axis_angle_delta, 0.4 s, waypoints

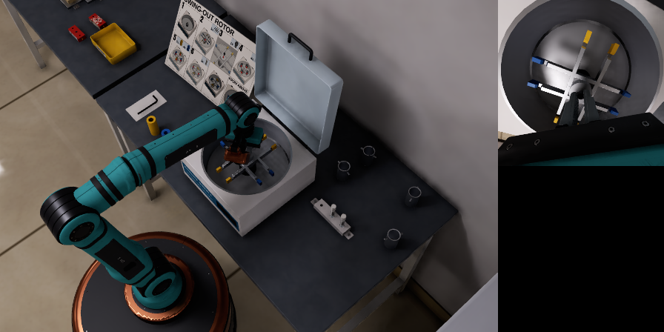R 503 -49 163, 0 -1 -100, 49 -87 1, 12. Base. Camera -119 -803 1709, 33 39 -86, 71 -70 -5

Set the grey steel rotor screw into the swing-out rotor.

position: 0.1 0.0 0.0; rotation: 0.00 0.01 -1.00 22.2; gripper: 2.6
base: 0.0 0.0 0.0
